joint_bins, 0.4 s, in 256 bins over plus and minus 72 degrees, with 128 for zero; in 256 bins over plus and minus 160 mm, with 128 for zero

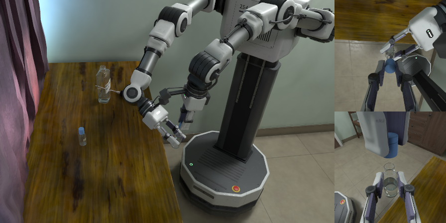R joints 94 -5 46 75 -69 51, 705 7 206, 1 90 -43, 100 -1 1, 27. L joints 114 -18 47 19 -63 146, 705 19 290, 1 -17 -99, -68 -73 12, 22. Torso joints 730. Camera 1374 353 906, -68 -40 -61, -56 82 8

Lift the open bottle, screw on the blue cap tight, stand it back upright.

128 128 128 128 128 128 61 127 128 128 128 128 128 42 128
